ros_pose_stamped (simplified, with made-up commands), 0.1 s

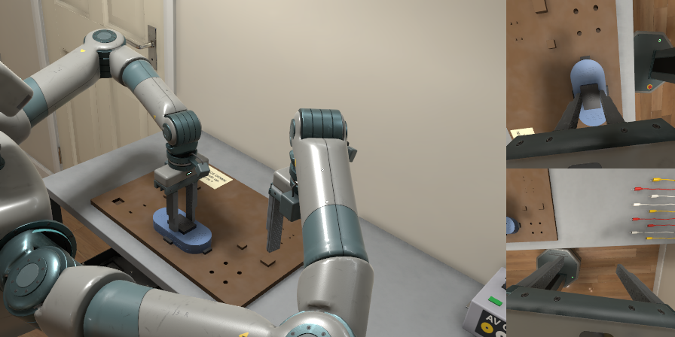R 443 -367 278, 0 0 -100, 0 -100 0, 128. L 483 91 55, 0 0 -100, -98 -19 0, 43. Base. Camera -91 -901 945, 52 66 -54, 81 -58 6
right_pose: {position: {x: 0.4432, y: -0.3670, z: 0.2780}, orientation: {x: -1.000, y: 0.000, z: 0.001, w: 0.000}}
right_gripper: {position: 0.1280}
left_pose: {position: {x: 0.4830, y: 0.0912, z: 0.0550}, orientation: {x: 0.772, y: -0.636, z: 0.001, w: 0.000}}
left_gripper: {position: 0.0433}
base: {forward: 0.0000, left: 0.0000, turn_left: 0.000}

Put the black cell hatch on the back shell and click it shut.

right_pose: {position: {x: 0.4432, y: -0.3670, z: 0.2777}, orientation: {x: -1.000, y: 0.000, z: 0.001, w: 0.000}}
left_pose: {position: {x: 0.4822, y: 0.0913, z: 0.0550}, orientation: {x: 0.772, y: -0.636, z: 0.000, w: 0.000}}
left_gripper: {position: 0.0559}
base: {forward: 0.0000, left: 0.0001, turn_left: 0.000}
